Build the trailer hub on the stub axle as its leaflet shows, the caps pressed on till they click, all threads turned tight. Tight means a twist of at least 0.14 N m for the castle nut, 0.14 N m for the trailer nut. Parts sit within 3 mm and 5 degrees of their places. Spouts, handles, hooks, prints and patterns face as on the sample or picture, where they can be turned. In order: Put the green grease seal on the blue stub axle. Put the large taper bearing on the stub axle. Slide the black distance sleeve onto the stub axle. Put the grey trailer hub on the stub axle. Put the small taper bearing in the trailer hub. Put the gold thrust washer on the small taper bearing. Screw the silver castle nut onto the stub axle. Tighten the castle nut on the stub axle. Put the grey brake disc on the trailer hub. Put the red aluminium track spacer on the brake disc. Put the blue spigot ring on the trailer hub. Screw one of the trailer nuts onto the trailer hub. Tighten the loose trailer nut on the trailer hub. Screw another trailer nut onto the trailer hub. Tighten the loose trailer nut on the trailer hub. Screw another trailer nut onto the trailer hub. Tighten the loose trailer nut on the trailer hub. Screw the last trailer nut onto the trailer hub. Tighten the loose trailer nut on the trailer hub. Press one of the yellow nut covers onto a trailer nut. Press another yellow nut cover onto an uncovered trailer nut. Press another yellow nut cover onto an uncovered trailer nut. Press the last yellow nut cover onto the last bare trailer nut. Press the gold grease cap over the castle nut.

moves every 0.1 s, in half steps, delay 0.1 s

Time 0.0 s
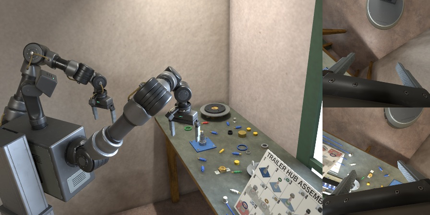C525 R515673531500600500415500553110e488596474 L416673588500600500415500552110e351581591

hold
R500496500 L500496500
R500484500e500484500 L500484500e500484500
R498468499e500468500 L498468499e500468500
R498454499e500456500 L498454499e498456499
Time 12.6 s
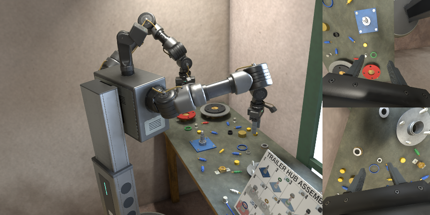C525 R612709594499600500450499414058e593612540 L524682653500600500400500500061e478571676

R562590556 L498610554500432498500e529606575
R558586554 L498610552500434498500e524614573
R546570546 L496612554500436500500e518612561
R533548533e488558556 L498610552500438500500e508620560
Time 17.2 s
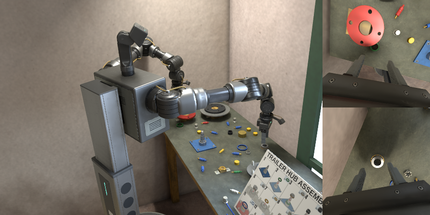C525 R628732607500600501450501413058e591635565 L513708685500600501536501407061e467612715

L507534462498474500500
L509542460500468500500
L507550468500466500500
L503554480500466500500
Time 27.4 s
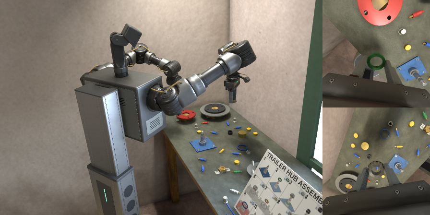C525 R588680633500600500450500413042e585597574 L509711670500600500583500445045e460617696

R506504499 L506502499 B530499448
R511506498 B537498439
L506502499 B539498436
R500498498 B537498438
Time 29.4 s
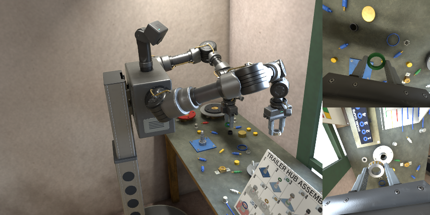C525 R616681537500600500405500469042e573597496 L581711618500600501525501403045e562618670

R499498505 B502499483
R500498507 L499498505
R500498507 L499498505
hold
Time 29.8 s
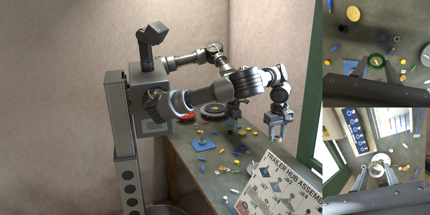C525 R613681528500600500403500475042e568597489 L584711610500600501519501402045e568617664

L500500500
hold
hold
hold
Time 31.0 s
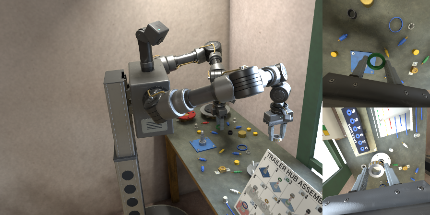C525 R613681529500600500403500475042e568597490 L564712618501600499518499402045e567618673

L400516535e501506497
L425522527501502502500e502504487
L449526517e503498482
L477518509
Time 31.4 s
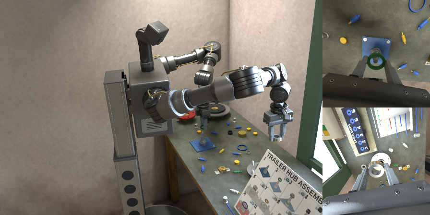C525 R613681529500600500403500475042e568597490 L545715625501600500517500401045e567620675

hold
hold
hold
L504502491
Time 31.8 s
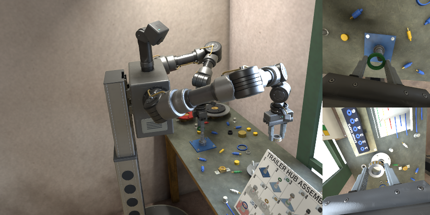C525 R613681529500600500403500475042e568597490 L542718626500600500516500401045e568619673

L508504483
L508504486
hold
hold
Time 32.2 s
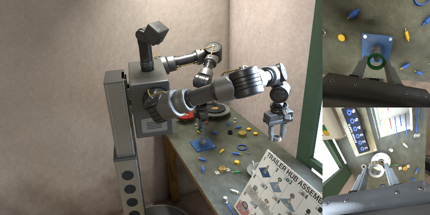C525 R613681529500600500403500475042e568597490 L543718624500600500517500401045e568620671

L498504501
L498524501
L500546500
L502562499
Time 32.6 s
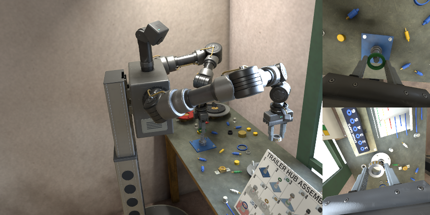C525 R613681529500600500403500475042e568597490 L543720624500600500516500401045e568622671

L500566500
L498556501
L498540501
L500526500
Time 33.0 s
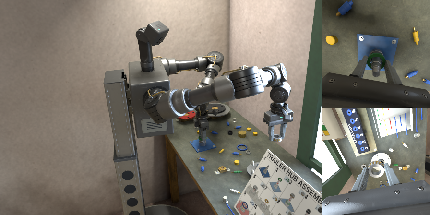C525 R613681529500600500403500475042e568597490 L543733624500600500516500401045e569635671

L500516500
L500514500
L500514500
L500514500
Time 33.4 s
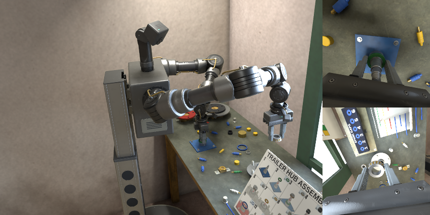C525 R613681529500600500403500475042e568597490 L543736624500600500516500401045e569638671

hold
hold
L500508500
L500500500
hold
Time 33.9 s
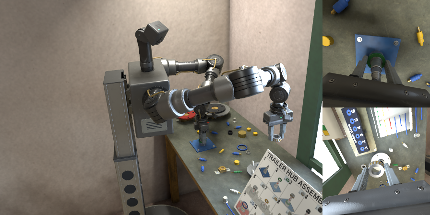C525 R613681529500600500403500475042e568597490 L543736624500600500516500401045e569638671

L500500500500498500510
L500500500500500500509
hold
hold
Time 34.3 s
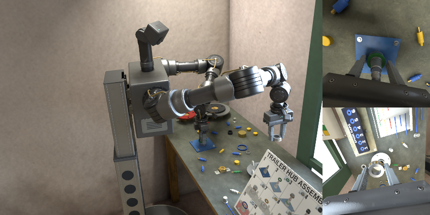C525 R613681529500600500403500475042e568597490 L543736624500600500516500401054e569638671

R498500504
R490504522e503494512
R480510545e506488525 L498494501
R466518575500498500500e514492538 L499474503
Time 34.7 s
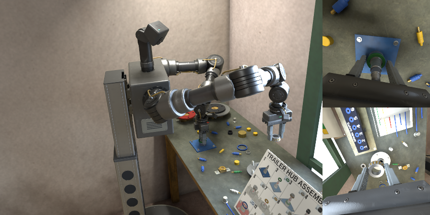C525 R612681531500600500403500475042e568596490 L543736624500600500516500401054e569638671

R455524595e521502546 L501450502
R448528607500498500500e525508557 L500422500e499420498
R443528610e527512563 L501406502e493402504
R441528606e526512569 L515414509
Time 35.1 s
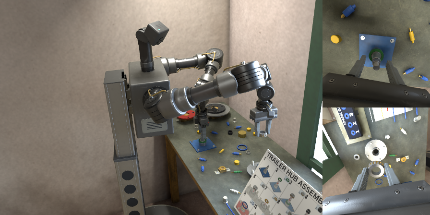C525 R603687551500600499403500474042e572596500 L543724624500600500516500401054e569629671

R436530607501498502500e525514576 L536432520500500500488
R435528605e522514578 L567458537
R433528604500498500500e520516586 L596476549
R430530601500498500500e515518589 L610492557
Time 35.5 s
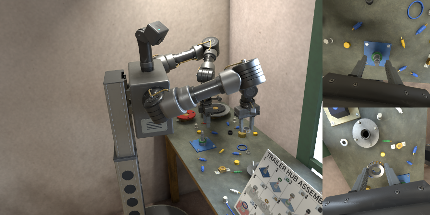C525 R590693573500600500404500473042e577599516 L553712629500600500516500401042e565614679

R428530598500496500500e511520594 L611498559
R425528595e506522597 L612500561
R423528592e500524600 L611498559
R419530589501498502500e493522603 L610500557
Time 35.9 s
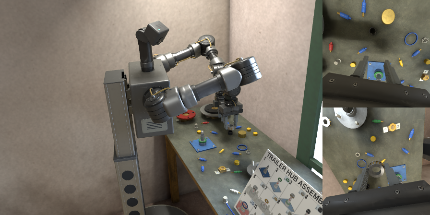C525 R575699593500600499404500471042e580603536 L576711641500600500516500401042e561614693

R417530591 L604500556
R415528587 L584500545
R413530584502498499500 L559500532
R416538577 L533500515
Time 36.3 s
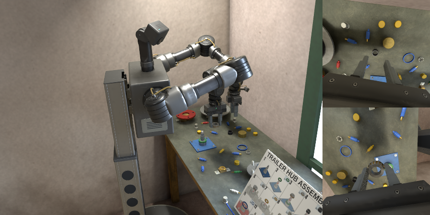C525 R558705611500600499404500471042e577608557 L596711652500600499516499401042e560614695

R425546565500498500500
R449550543
R471546522
R488530507
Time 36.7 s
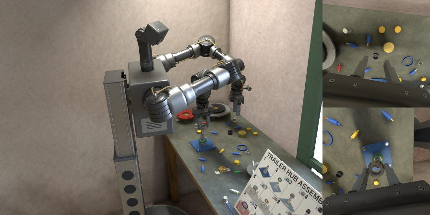C525 R544715623500600499405500469042e571617576 L598711653500600500516500401042e561615694

hold
hold
R500498500
hold
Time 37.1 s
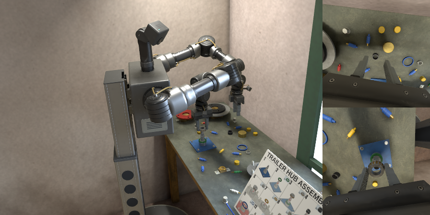C525 R543717624500600500405500469042e571620577 L598711653500600500516500401042e561615694

R500500500
R499504498
R497516499
R497538499e498520508
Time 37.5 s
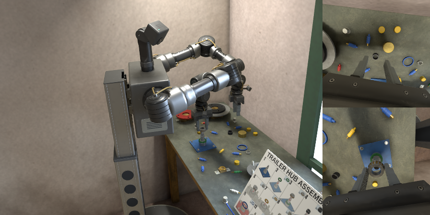C525 R543718624500600500405500469042e571620578 L598711653500600500516500401042e561615694

R500554500e501546506
R501562502e507568500
R500554500e504564500
R500544500502500499500
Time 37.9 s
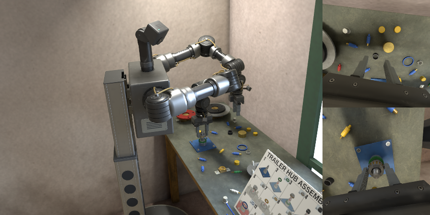C525 R543729624500600499405500469042e571629579 L598711653500600500516500401042e561615694

R500526500
R500510500
hold
hold
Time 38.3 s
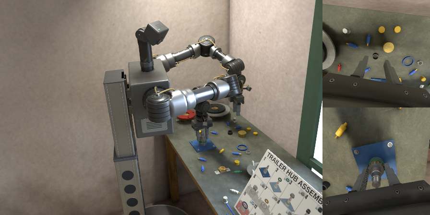C525 R543734624500600500405500469042e571635578 L598711653500600500516500401042e561615694

R500500500500500500510 L491524496
R500500500500500500509 L478552495500498500500
L464584491
R500496500498498501500 L459598490500496500500
